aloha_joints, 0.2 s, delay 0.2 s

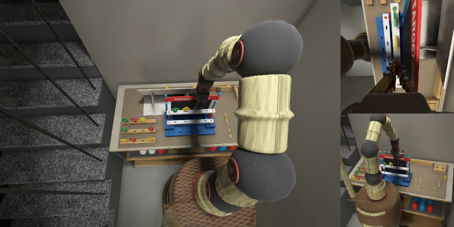R joints 7 7 38 102 1 32 -92, 505 -57 236, 0 0 -100, 100 -9 0, 5. Torso joints 322. Base. Camera 42 182 1036, 48 -7 -88, -14 -99 0
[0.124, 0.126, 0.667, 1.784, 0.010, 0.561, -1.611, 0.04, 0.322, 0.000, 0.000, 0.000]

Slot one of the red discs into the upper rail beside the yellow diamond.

[0.121, 0.136, 0.674, 1.780, 0.010, 0.548, -1.608, 0.00, 0.322, 0.000, 0.000, 0.000]
